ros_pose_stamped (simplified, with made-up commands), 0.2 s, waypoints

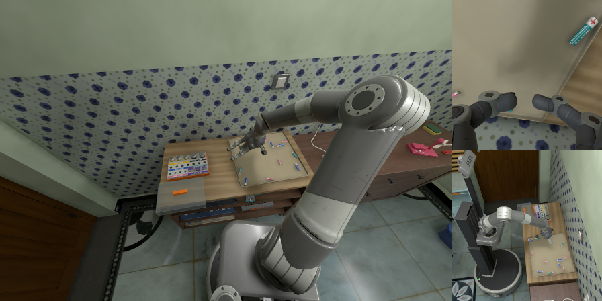R 603 59 943, 23 12 -97, -43 90 1, 20, tips 0 -26 158, 30 125 157, 0 18 160, -30 125 157. Base. Camera 15 162 1651, 62 4 -78, 7 -100 0
pose: {position: {x: 0.6035, y: 0.0587, z: 0.9431}, orientation: {x: -0.216, y: 0.968, z: 0.034, w: 0.127}}
gripper: {position: 0.0205}
thumb: {thumb_x: 0.0000, thumb_y: -0.0257, thumb_z: 0.1582}
index: {index_x: 0.0303, index_y: 0.1246, index_z: 0.1571}
middle: {middle_x: 0.0000, middle_y: 0.0181, middle_z: 0.1601}
ring: {ring_x: -0.0303, ring_y: 0.1246, ring_z: 0.1567}
base: {forward: 0.0000, left: 0.0000, turn_left: 0.000}

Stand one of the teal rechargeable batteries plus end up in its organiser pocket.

pose: {position: {x: 0.6157, y: 0.0582, z: 0.9404}, orientation: {x: -0.234, y: 0.962, z: 0.043, w: 0.136}}
gripper: {position: 0.0169}
thumb: {thumb_x: 0.0000, thumb_y: -0.0228, thumb_z: 0.1576}
index: {index_x: 0.0303, index_y: 0.1253, index_z: 0.1569}
middle: {middle_x: 0.0000, middle_y: 0.0175, middle_z: 0.1602}
ring: {ring_x: -0.0303, ring_y: 0.1242, ring_z: 0.1570}
base: {forward: 0.0001, left: 0.0000, turn_left: 0.000}
